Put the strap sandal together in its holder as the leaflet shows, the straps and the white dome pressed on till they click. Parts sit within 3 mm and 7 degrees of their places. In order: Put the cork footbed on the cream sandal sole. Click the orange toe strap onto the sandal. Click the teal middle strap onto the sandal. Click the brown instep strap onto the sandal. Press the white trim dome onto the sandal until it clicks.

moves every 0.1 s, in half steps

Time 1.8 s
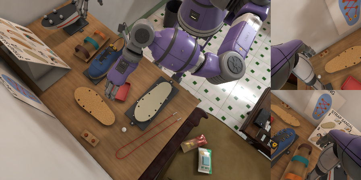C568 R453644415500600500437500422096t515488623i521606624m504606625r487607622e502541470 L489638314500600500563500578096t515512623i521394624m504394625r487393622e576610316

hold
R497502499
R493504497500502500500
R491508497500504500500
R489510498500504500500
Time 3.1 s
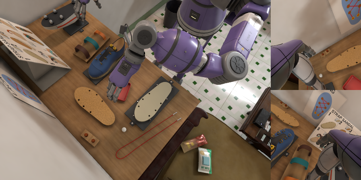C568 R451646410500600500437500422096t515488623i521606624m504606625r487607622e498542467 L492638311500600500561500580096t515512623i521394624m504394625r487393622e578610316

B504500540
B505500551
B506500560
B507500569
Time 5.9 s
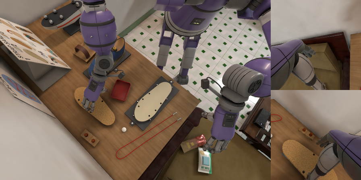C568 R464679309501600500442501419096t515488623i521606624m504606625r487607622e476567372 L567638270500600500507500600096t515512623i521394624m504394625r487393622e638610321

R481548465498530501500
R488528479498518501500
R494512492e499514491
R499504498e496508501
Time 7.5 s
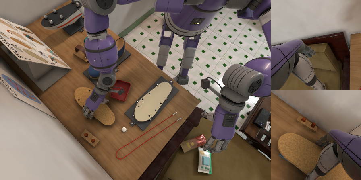C568 R462697305500600500432500427096t515488623i521606624m504606625r487607622e474586362 L567638270500600500508500600096t515512623i521394624m504394625r487393622e638610321

hold
Rt500505501i500495501m500495500r500495500
hold
Rt500504501i500495501m500495500r500495500
Rt500506500i500494500m500495500r500495500
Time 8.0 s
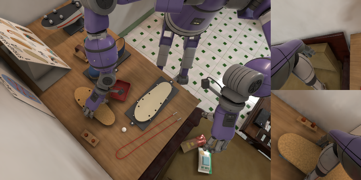C568 R462697305500600500432500427093t515493624i521600625m504601625r488601622e474586362 L567638270500600500508500600096t515512623i521394624m504394625r487393622e638610321

Rt500506500m500495500r500495500
Rt500505500i500496500m500495500r500495500
Rt500499500i500501500m500495500r500501500
Rt499507501i500498500m500499500r500499500
Rt499513502i500495501m500499500
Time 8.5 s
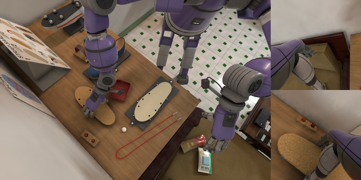C568 R462697305500600500432500427086t515495624i521596625m504597625r487599621e474586362 L567638270500600500508500600096t515512623i521394624m504394625r487393622e638610321

Rt500519502i500492501m500498500r500498500
Rt500516501m500496500r500497501
Ri500492501
Rt500514501m500495500
hold
Rr500497500
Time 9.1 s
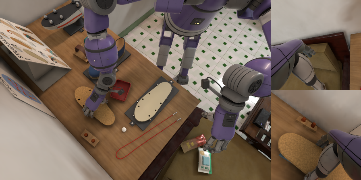C568 R462697305500600500432500427084t516497624i521596625m504598625r487599622e474586362 L567638270500600500508500600096t515512623i521394624m504394625r487393622e638610321

R500494500
R500484500
R511474502500496500500
R531466506500486500500
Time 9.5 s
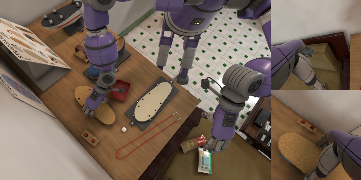C568 R464693305500600500434500425084t516497624i521596625m504598625r487599621e474583363 L567638270500600500508500600096t515512623i521394624m504394625r487393622e638610321

R555464511500472500500e497464524
R581470520500458500500e495470525
R598476524500448500500
R603482525502444499500
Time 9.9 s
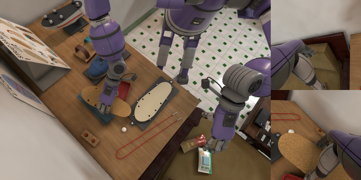C568 R482687310499600500461499408084t516497624i521596625m504598625r487599621e473577369 L567638270500600500508500600096t515512623i521394624m504394625r487393622e638609322

R599486523502444499500
R599488523502444499500e500492507
R597490522500444500500e503490501
R592490523499444498500e505494497
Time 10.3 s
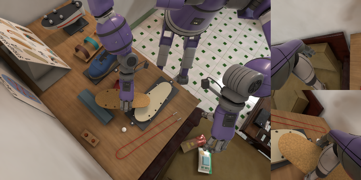C568 R502684315499600500502500400084t516497624i521596625m504598625r487599621e473575370 L567638270500600500507500600096t515512623i521394624m504394625r487393622e638610321

R591490521501444497500
R588492520502444499500t498514502r501496501
R585492520502444499500
R584492521502444499500
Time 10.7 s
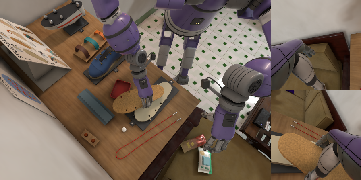C568 R521682319499600500543500410085t515497625i521595626m504598625r488599622e475574367 L567638270500600500508500600096t515512623i521394624m504394625r487393622e638610321

R580492519499446498500t499515501r500498500
R574494518499450498500
R558498514502460499500
R537504509502474499500
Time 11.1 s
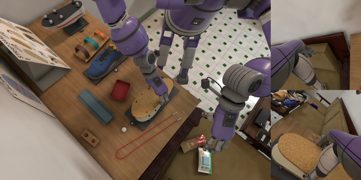C568 R536682323499600500571500429084t515497624i521595626m504598625r488600621e479574362 L567638270500600500508500600096t515512623i521394624m504394625r487393622e638610321

R519504504500486500500
R508502502499494498500
Rt500514501i499492501m501495501r500496501
hold
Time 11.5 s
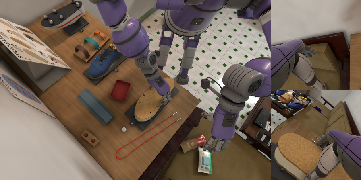C568 R537682323500600499574500432084t515497624i521595626m504598625r487599622e480575360 L567638270500600500508500600096t515512623i521394624m504394625r487393622e638610321

hold
R500510500
R500522500t501515501m500496500r500498500
R500536500498500501500
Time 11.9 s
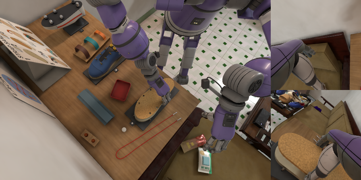C568 R538685323500600499574499432084t516497624i521595626m504597626r487599622e479577359 L567638270500600500508500600096t515512623i521394624m504394625r487393622e638610321

R500542500e503534479
R500540500498498501500e504532481
R500534500e498532489
R498526501e495528496
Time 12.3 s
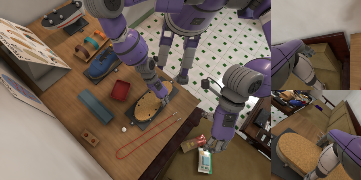C568 R537694324499600499574500433084t516497624i521595626m504598626r487599622e479584356 L567639270500600500507500600096t515512623i521394624m504394625r487393622e638610321

R500512500e497514499
R500504500e499506498
Re500504500
hold
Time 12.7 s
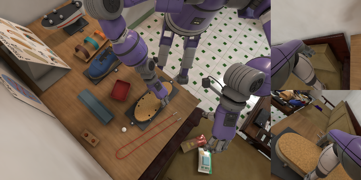C568 R537695323500600498574499433085t515497624i520595626m504598625r487599621e479586356 L567639270500600500508500600096t515512623i521394624m504394625r487393622e638609322

Rt499514501i500492501r500497501
R500502500
hold
hold
Rr501498500
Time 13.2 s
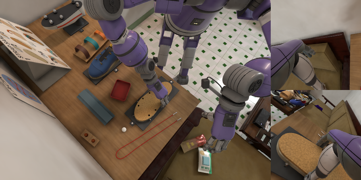C568 R537695323499600498574499433084t515497624i520595626m504598625r487599622e479586356 L567638270500600500508500600096t515512623i521394624m504394625r487393622e638610321

R500500500
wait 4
Rt500506501i500496500m500498500r500499500
Rt500499500i500501500m500501500r500501500
hold
Rt500499500i500502500m500502500r500502500
Rt500498500i500502500m500502500r500503500
Rt500497500i500503500m500504500r500504500
Rt500494500i500505500m500506500r500505500
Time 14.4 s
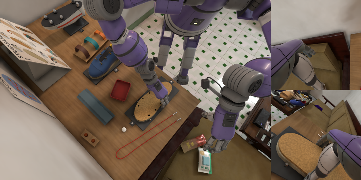C568 R537695323499600498574499433093t515493624i521600625m504602626r488604622e479586356 L567638270500600500508500600096t515512623i521394624m504394625r487393622e638610321

Rm500503500r500503500
Rt500498500i500503500r500501500
Rr500499500
hold
hold
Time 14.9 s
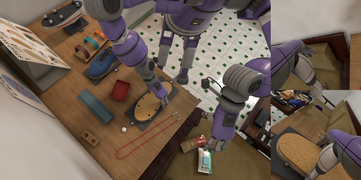C568 R537695323499600498574499433096t515489624i521602625m504604625r488605622e479587356 L567638270500600500508500600096t515512623i521394624m504394625r487393622e638610321

R500488500t500498500i500504499m500502500r500502500
R500476500
R500466500m500502500
R497460502
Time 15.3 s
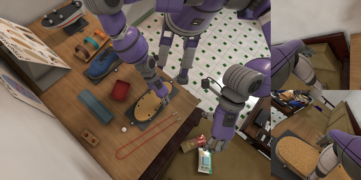C568 R537689323500600498574499433096t515488623i521606624m504606626r488607622e479582357 L567638270500600500508500600096t515512623i521394624m504394625r487393622e638610321

R485440510
R468422521503498501500
R445422540503496501500
R424430556501494502500
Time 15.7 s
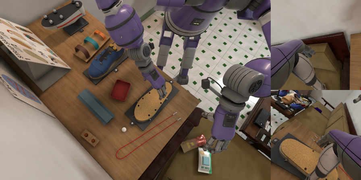C568 R528674330499600499575500434096t515488623i521606624m504606626r488607622e476568370 L567638270500600500508500600096t515512623i521394624m504394625r487393622e638610321

R413446568500494500500
R409460573502494499500
R406472580503494501500
R408480586504494502500
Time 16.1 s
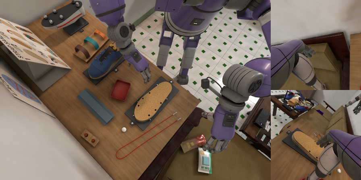C568 R509666345500600498578499438096t515488623i521606624m504606626r488607622e470563400 L567638270500600500508500600096t515512623i521394624m504394625r487393622e638610321

R409488590504494502500e505498622
R410492592e514500611
R415496593503496501500e523496588
R415498596503494501500e527494573
